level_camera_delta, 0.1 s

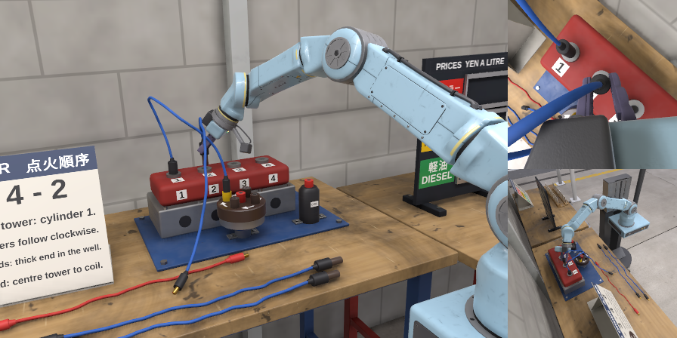R -144 280 1118, -62 77 17, 26 0 97, 22. Base. Camera 489, -1 29 96, 100 4 0

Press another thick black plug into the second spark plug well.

R500500500500500500478 B500500500
